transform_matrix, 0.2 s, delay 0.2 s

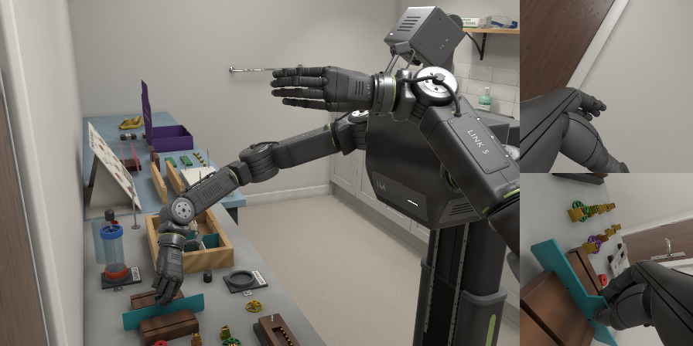R 658 -124 924, 47 3 -88, -5 100 0, 0, tips 12 31 105, 21 44 106, 5 44 106, -8 34 55, -18 33 50. L 464 146 1434, 52 -84 -15, -83 -46 -30, 81, tips 13 10 103, 18 -89 104, 3 -89 105, -11 -90 102, -24 -88 86. Base. Camera 794 810 1535, -35 -88 -32, -93 38 0
right matrix: -0.883 -0.052 0.466 0.658 -0.044 0.999 0.028 -0.124 -0.467 0.005 -0.884 0.924; gripper: 0.000; thumb: 0.012 0.031 0.105; index: 0.021 0.044 0.106; middle: 0.005 0.044 0.106; ring: -0.008 0.034 0.055; little: -0.018 0.033 0.050
left matrix: -0.186 -0.833 0.520 0.464 -0.285 -0.461 -0.840 0.146 0.940 -0.304 -0.152 1.434; gripper: 0.081; thumb: 0.013 0.010 0.103; index: 0.018 -0.089 0.104; middle: 0.003 -0.089 0.105; ring: -0.011 -0.090 0.102; little: -0.024 -0.088 0.086
base: 0.000 0.000 0.000

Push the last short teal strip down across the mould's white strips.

right matrix: -0.883 -0.052 0.466 0.658 -0.044 0.999 0.028 -0.124 -0.467 0.004 -0.884 0.945; thumb: 0.012 0.034 0.104; index: 0.020 0.042 0.105; middle: 0.005 0.045 0.105; ring: -0.008 0.034 0.053; little: -0.018 0.033 0.049
left matrix: -0.187 -0.833 0.521 0.464 -0.285 -0.461 -0.840 0.146 0.940 -0.305 -0.152 1.434
